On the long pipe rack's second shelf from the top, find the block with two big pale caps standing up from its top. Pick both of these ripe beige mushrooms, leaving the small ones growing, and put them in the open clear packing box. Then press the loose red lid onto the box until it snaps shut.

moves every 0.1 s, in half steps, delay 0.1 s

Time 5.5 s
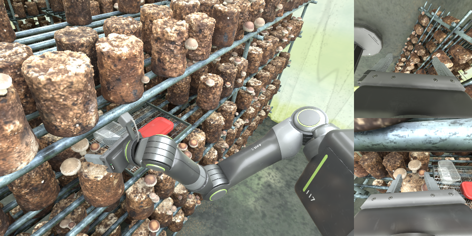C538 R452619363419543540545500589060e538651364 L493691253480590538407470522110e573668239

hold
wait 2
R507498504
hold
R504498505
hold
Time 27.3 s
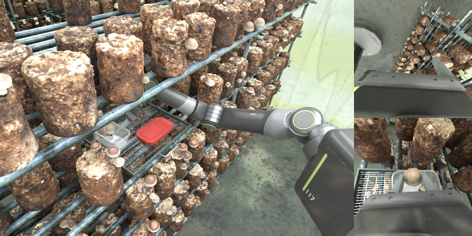C538 R446648416438564454424468557047e547643440 L493691253480590538407470522110e573668239

R506524499529484488500
R506528499525488483500
R506530499523494479500
R506528499523498477500
R506520499516500479500
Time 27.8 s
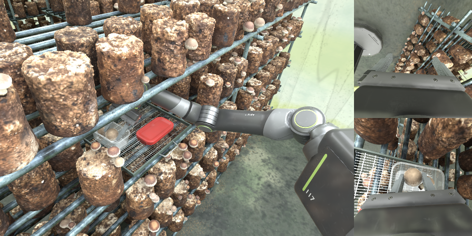C538 R446656416453581465414466537047e540640432 L493691253480590538407470522110e573668239

R507512500509502487500
R507504500506500494500
R504498501503500499500
hold
hold
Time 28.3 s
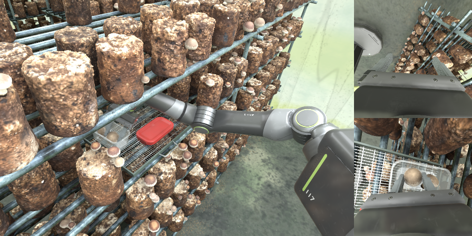C538 R447660416462588472410472534047e536637427 L493691253480590538407470522110e573668239

R504498498500500500506
hold
hold
hold
hold
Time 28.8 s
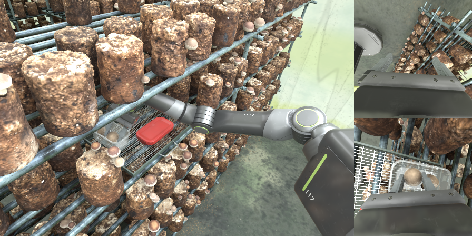C538 R447660416463589472410473534047e536637426 L493691253480590538407470522110e573668239

hold
R504496501499500502500
R503490499496500507500
R502482501491500513500
R501474503484500521500
